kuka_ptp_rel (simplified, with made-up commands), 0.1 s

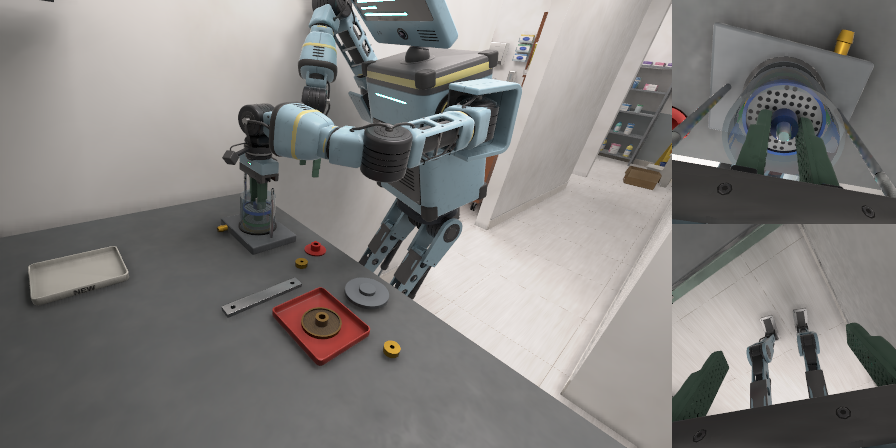R joints 160 -4 -147 122 -40 28 -115, 359 -71 118, 0 0 -100, 0 -100 0, 110. L joints 98 21 -81 76 79 -93 71, 563 116 93, 0 1 -100, 30 -95 -1, 24. Torso joints 466. Base. Camera 737 904 461, -41 -79 -46, -91 40 12

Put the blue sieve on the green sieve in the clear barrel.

R: PTP_REL {A1 -0.16, A2 -0.05, A3 -0.05, A4 -0.06, A5 -0.02, A6 -0.05, A7 -0.01}
L: PTP_REL {A1 -0.05, A2 -0.05, A3 -0.87, A4 -0.29, A5 0.22, A6 0.86, A7 -0.08}
L: GRIP(0.0)
